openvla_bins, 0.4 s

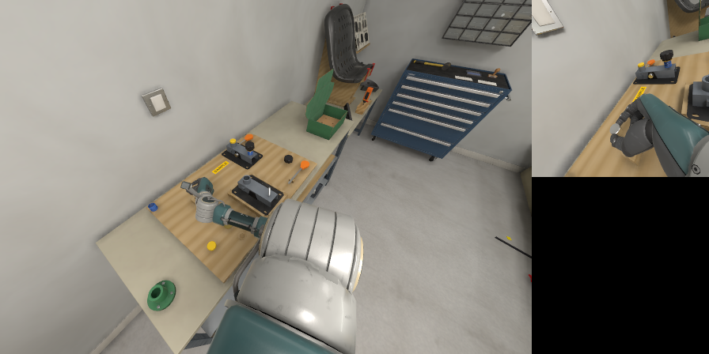R -324 42 772, -80 8 59, 37 -70 61, 9, tips 15 29 124, 16 61 125, 7 45 63, -10 41 57, -22 41 51. Base. Head -68 49. Camera 750, 0 -66 -75

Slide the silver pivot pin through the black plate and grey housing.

128 123 124 128 128 128 0 128 128 128 128 128 128 128 128 128 128 128 128 128 128 128 128 128 128 128 128
